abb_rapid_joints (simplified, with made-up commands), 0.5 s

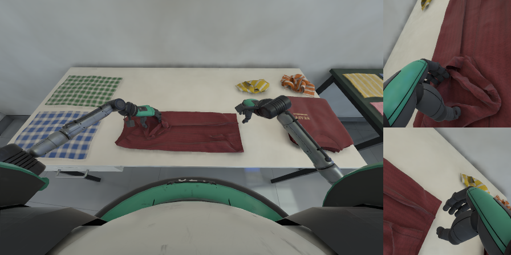R joints 1 40 -16 117 20 -69 31, 446 -250 917, 1 -1 -100, 100 -1 1, 35, tips 15 22 125, 21 72 125, 4 72 125, -12 73 122, -28 75 109. L joints 33 47 -53 78 85 -45 -50, 478 221 815, -1 0 -100, -53 85 1, 66, tips 15 -6 124, 21 -87 125, 4 -87 125, -13 -88 122, -28 -90 109. Torso joints 376. Base. Head 0 57. Camera 79 0 1419, 52 0 -85, 0 -100 0
T_ROB_R: MoveAbsJ [1.4,40.3,-15.8,116.6,20.3,-68.5,31.0], v10, fine, tool0;
T_ROB_R: g_MoveTo 35.2;
T_ROB_R: Set_thumb [15.1,21.7,124.6];
T_ROB_R: Set_index [20.8,71.8,125.3];
T_ROB_R: Set_middle [3.8,72.0,125.1];
T_ROB_R: Set_ring [-12.5,72.7,121.8];
T_ROB_R: Set_little [-28.0,74.5,109.2];
T_ROB_L: MoveAbsJ [32.7,47.0,-53.0,78.2,84.6,-44.8,-49.5], v10, fine, tool0;
T_ROB_L: g_MoveTo 65.7;
T_ROB_L: Set_thumb [15.0,-6.4,124.3];
T_ROB_L: Set_index [20.9,-87.1,125.3];
T_ROB_L: Set_middle [3.6,-87.2,125.4];
T_ROB_L: Set_ring [-12.7,-87.7,121.8];
T_ROB_L: Set_little [-27.6,-89.8,109.0];
Set_torso [375.7];
Set_base [0.0,0.0,0.0];
Set_head [0.0,57.4];

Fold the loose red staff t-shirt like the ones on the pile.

T_ROB_R: g_MoveTo 35.4;
T_ROB_R: Set_thumb [15.0,21.8,124.6];
T_ROB_R: Set_index [20.8,72.7,125.0];
T_ROB_R: Set_middle [3.7,72.1,125.1];
T_ROB_R: Set_ring [-12.4,72.8,121.7];
T_ROB_R: Set_little [-27.9,74.6,109.2];
T_ROB_L: MoveAbsJ [26.1,52.7,-55.2,94.3,73.7,-39.2,-34.3], v150, fine, tool0;
T_ROB_L: g_MoveTo 65.8;
T_ROB_L: Set_index [20.9,-87.3,125.3];
T_ROB_L: Set_middle [3.7,-86.5,125.3];
T_ROB_L: Set_ring [-12.7,-87.9,121.8];
T_ROB_L: Set_little [-27.4,-90.3,109.1];
Set_base [0.1,0.0,0.0];
Set_head [0.0,57.3];
